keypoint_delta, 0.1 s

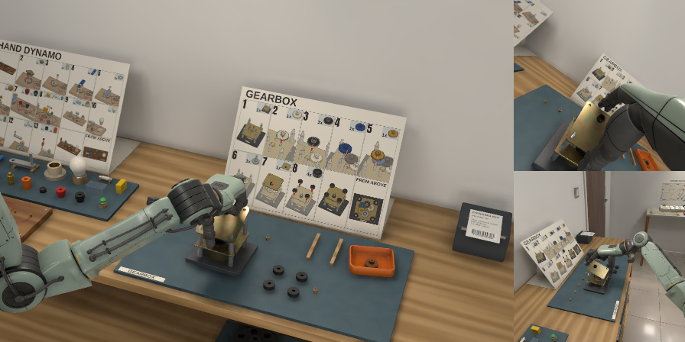R -34 961 1342, 13 93 33, 36 -36 86, 113, tips 19 -10 148, 30 122 150, 8 123 150, -13 49 80. Camera 1944, 2 53 85, 100 -4 0

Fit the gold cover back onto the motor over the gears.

R496505496507499515502492503t500500501i500501500m500500500r500500500
